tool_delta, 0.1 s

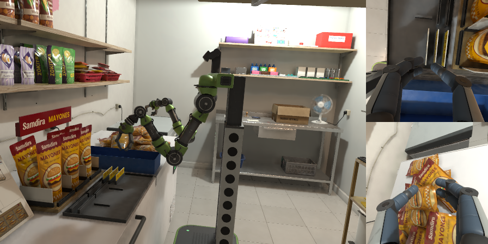R -273 363 2530, -41 63 66, 89 43 15, 34, tips 0 -26 146, 12 25 146, -12 25 146. L -319 456 1634, -3 94 -34, -99 1 12, 14, tips 0 16 145, 12 -15 147, -12 -15 146. Base. Camera 1477, 1 17 99, 100 -6 0

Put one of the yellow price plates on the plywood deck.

R493505507500500500499t500499499i500500500m500500500 L496500510500500500501t500500500i500500500m500500500 B500500500
